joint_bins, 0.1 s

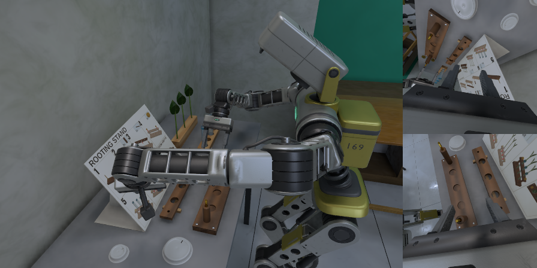R joints 60 27 -56 113 -103 79 -9, 398 30 143, 7 61 -79, 99 -11 0, 72. L joints -31 121 20 74 -26 74 -78, 479 400 244, 22 -53 -82, 92 38 0, 48. Torso joints 353. Base. Camera 171 854 722, 27 -81 -52, -96 -29 -4

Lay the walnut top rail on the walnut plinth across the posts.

131 117 124 107 128 126 116 168 128 128 128 128 128 128 128 110 128 128 128 128
